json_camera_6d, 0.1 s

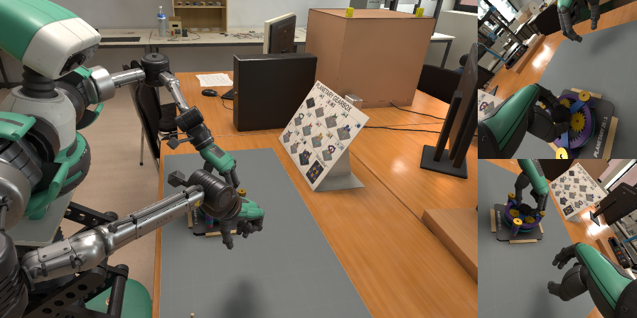R -6 176 743, -2 87 49, 57 -40 72, 33, tips 14 23 124, 24 71 125, 7 71 125, -10 40 66, -22 39 59. L -56 92 955, -2 87 49, -89 -24 39, 32, tips 18 -22 124, 18 -71 125, 1 -66 124, -11 -43 56, -22 -42 51. Base. Camera 1377, 2 -87 -49
{"right": {"position": [-0.006, 0.176, 0.743], "rotation": [-0.820, -0.294, 0.491, 0.572, -0.396, 0.718], "gripper": 0.033, "thumb": [0.014, 0.023, 0.124], "index": [0.024, 0.071, 0.125], "middle": [0.007, 0.071, 0.125], "ring": [-0.010, 0.040, 0.066], "little": [-0.022, 0.039, 0.059]}, "left": {"position": [-0.056, 0.092, 0.955], "rotation": [-0.462, 0.422, -0.780, -0.887, -0.243, 0.393], "gripper": 0.032, "thumb": [0.018, -0.022, 0.124], "index": [0.018, -0.071, 0.125], "middle": [0.001, -0.066, 0.124], "ring": [-0.011, -0.043, 0.056], "little": [-0.022, -0.042, 0.051]}, "base": [0.000, 0.000, 0.000]}

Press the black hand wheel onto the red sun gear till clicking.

{"right": {"position": [-0.006, 0.177, 0.743], "rotation": [-0.820, -0.295, 0.491, 0.572, -0.396, 0.718], "gripper": 0.033, "thumb": [0.014, 0.023, 0.124], "index": [0.024, 0.071, 0.125], "middle": [0.006, 0.071, 0.125], "ring": [-0.010, 0.040, 0.065], "little": [-0.021, 0.039, 0.060]}, "left": {"position": [-0.056, 0.091, 0.954], "rotation": [-0.462, 0.422, -0.780, -0.887, -0.243, 0.393], "gripper": 0.015, "thumb": [0.023, -0.077, 0.093], "index": [0.020, -0.038, 0.112], "middle": [0.005, -0.042, 0.111], "ring": [-0.011, -0.043, 0.056], "little": [-0.022, -0.042, 0.051]}, "base": [0.000, 0.000, 0.000]}
